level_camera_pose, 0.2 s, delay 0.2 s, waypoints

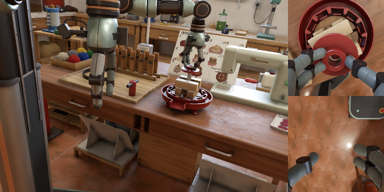R -72 191 425, -1 100 -9, 1 9 100, 54, tips 0 -36 145, 12 35 146, -12 35 146. L 231 275 985, 0 100 1, 55 1 -84, 27, tips 0 22 145, 12 -23 146, -12 -22 146. Base. Camera 470, 3 41 91, 100 -8 0
R482548356499600491501509600054t500500500i500500500m500500500 L558569496500600501555501416027t500500500i500500500m500500500 B500500500

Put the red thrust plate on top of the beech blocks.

R482548356500600491502509600055 L558574496500600501555501416014t500479491i500517494m500516494
